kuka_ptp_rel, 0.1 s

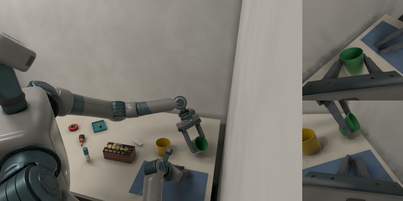R joints 26 10 -58 103 -4 -68 -138, 622 74 799, 71 29 -64, 38 -92 0, 30. L joints 48 25 -39 67 73 -76 125, 748 153 840, 15 -57 -81, -97 -25 0, 76. Torso joints 759. Base. Camera 232 -633 1679, 28 82 -50, 93 -35 -6

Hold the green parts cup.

R: GRIP(30.0)
L: PTP_REL {A1 -1.10, A2 -0.46, A3 1.90, A4 -1.56, A5 2.81, A6 1.12, A7 -4.08}
L: GRIP(67.5)
